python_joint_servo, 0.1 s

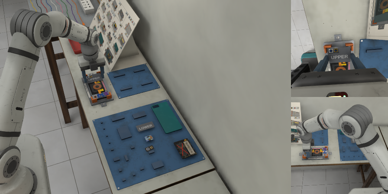R joints -50 43 89 0 48 -41, 443 459 33, 0 0 -100, 100 3 0, 71. Torso joints 440. Camera 291 -598 965, 26 66 -71, 94 -35 2
arm.servo_j([-0.877, 0.746, 1.559, -0.003, 0.836, -0.724])
arm.gripper.move(0.071)
torso.move(0.440)

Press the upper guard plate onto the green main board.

arm.servo_j([-0.874, 0.746, 1.558, 0.005, 0.842, -0.732])
arm.gripper.move(0.081)
